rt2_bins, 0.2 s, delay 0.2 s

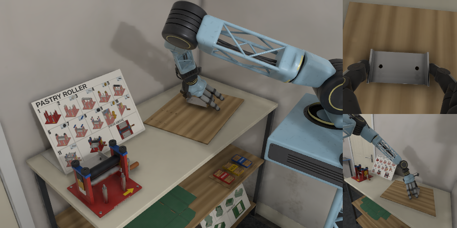R 705 -251 894, 8 -55 -83, -99 -14 0, 114, tips 0 -71 176, 30 114 165, 0 66 178, -30 114 165. Camera -66 1014 1707, 51 -68 -52, -80 -60 -1

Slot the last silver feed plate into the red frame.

0 128 128 129 128 128 128 90 128 128 128 128 124 131 128 128 128 128 124 131
